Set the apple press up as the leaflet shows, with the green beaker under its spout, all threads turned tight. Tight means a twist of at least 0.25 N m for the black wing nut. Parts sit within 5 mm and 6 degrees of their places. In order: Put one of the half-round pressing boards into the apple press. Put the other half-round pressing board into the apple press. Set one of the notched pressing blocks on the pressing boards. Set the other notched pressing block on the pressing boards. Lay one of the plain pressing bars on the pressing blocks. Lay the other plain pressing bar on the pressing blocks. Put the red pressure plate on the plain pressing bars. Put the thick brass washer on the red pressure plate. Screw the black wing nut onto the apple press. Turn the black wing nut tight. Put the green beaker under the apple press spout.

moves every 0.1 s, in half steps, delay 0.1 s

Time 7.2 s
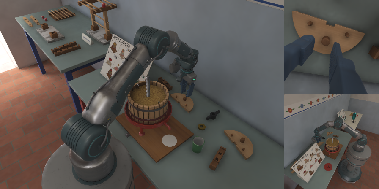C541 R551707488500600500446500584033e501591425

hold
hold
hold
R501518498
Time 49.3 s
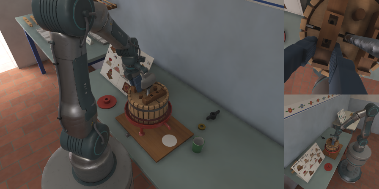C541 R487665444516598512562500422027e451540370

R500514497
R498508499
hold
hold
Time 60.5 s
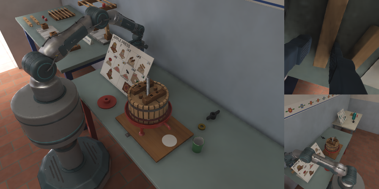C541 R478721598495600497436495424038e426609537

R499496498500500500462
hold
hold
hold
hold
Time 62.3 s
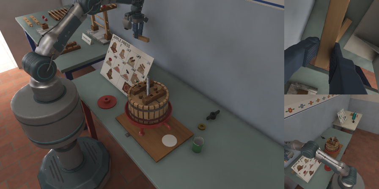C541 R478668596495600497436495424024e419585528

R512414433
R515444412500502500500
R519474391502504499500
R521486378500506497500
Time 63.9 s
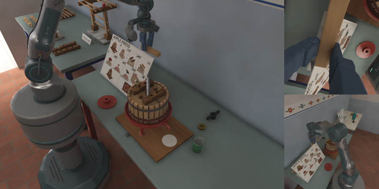C541 R495647506499600501427500432024e410551477

R518504375500506497500
R519506374500506497500
R522508375500506497500
R520508380500506497500
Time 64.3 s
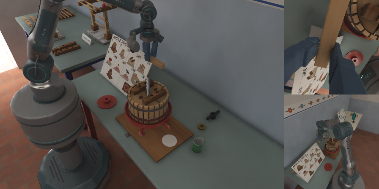C541 R498649484500600502424502435024e410550470

R517510394498504499500
R511512415498504499500
R496520442500502497500
R479522462
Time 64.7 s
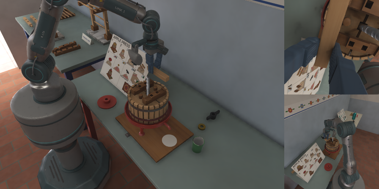C541 R502651462501600503422503437024e413552462

R466522475503500497500
R468518479503500497500
R479510485
hold
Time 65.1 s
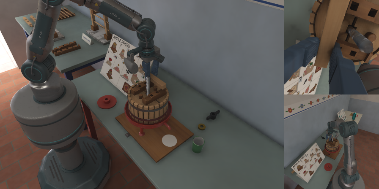C541 R498656456503600504422505438024e410550459

hold
R497498503
hold
hold
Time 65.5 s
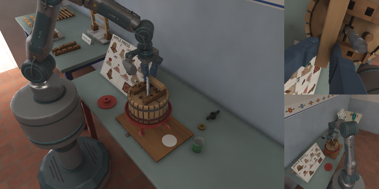C541 R497657455503600504422505438024e410550459

hold
R496496502
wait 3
R503504497503500500500
R507510495
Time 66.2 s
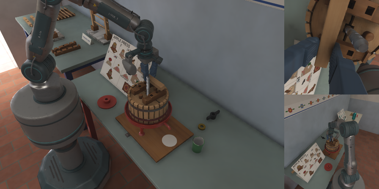C541 R496657455504600504422505438024e409550459

R505512494
R500510497
R494506498
R494506498
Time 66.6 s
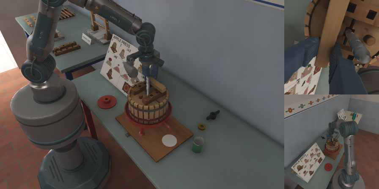C541 R498659454503600506422506438024e412551459

R496504499496500505500
R497504500491500511500
R500504503487500516500
R500504503487500516500
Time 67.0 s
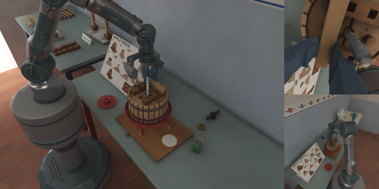C541 R497661454500600503422502438024e414552459

hold
R497500500497500503500
hold
hold
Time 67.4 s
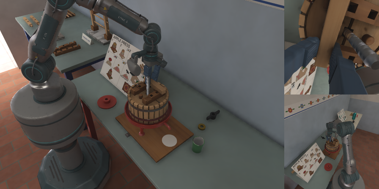C541 R498661454493600497422493438024e418554460

R496500502500500500511
hold
hold
hold
hold
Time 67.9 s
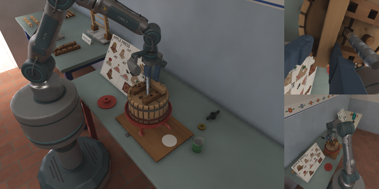C541 R498661454493600497422493438035e417554460

R494496498
R493490497
R493476497
R494460501
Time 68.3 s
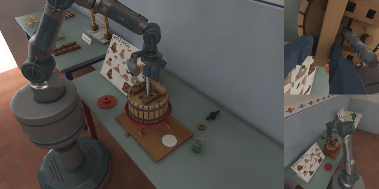C541 R497660454493600497422493438035e416554460

R497432500
R499410502
R497402503500502500500
R494412511500508500500
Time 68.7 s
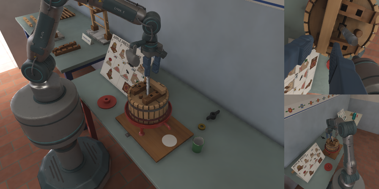C541 R497647454493600497422493438035e413551460

R492438532498524499500
R489464557498540499500
R483490581497556498500
R481504593497568498500
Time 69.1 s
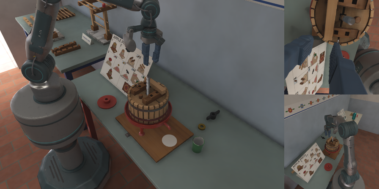C541 R496636461493600498411493455035e408549463

R479510600497572497500
R480510600499572498500
R479510598499572496500
R480510597498574496500
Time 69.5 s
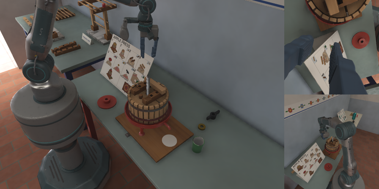C541 R492639484495600498401495509035e405548470

R480510600498574496500
R481510600499572496500
R481510600501572497500
R480510598501572497500
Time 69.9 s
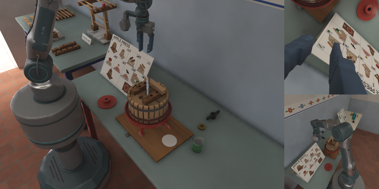C541 R488641504496600498418498557035e405549477

R480510598501574497500
R481510599500574497503
R480510599500572497500
R481510598499572497500
